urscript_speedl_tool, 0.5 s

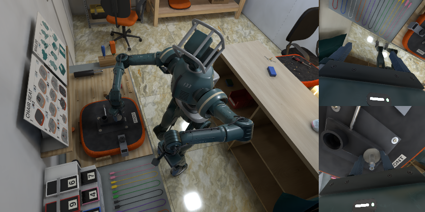R -197 1143 800, 0 100 0, 47 0 88, 47. L 98 892 382, 0 100 0, -52 0 85, 110. Base. Camera 1277, 6 78 62, 100 -7 0

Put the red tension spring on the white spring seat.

speedl(in_tool([0.001, -0.001, -0.019, 0.00, 0.00, 0.00]), a=5) # right
rq_move(120) # right
speedl(in_tool([0.000, 0.000, 0.000, 0.00, 0.00, 0.00]), a=5) # left
rq_move(0) # left
set_base([0.000, 0.000, 0.000])
